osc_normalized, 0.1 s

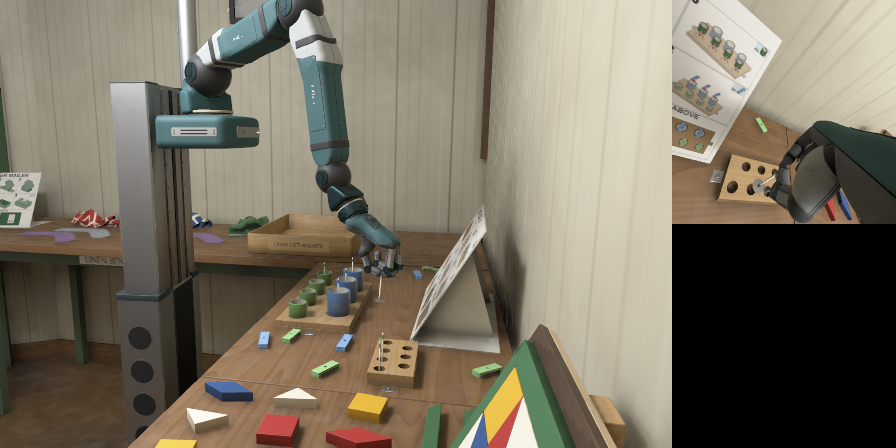R 511 -281 165, 1 -1 -100, 83 -55 1, 0, tips 18 38 106, 19 52 107, 7 45 64. Base. Camera 534 -1296 456, -11 98 -17, 99 11 0

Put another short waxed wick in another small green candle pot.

[-0.049, 0.137, 0.002, -0.004, -0.016, 0.046, 0.99, 0.000, 0.000, 0.000, 0.000, 0.000, 0.000, 0.000, 0.000, 0.000, 0.000, 0.000, 0.000]
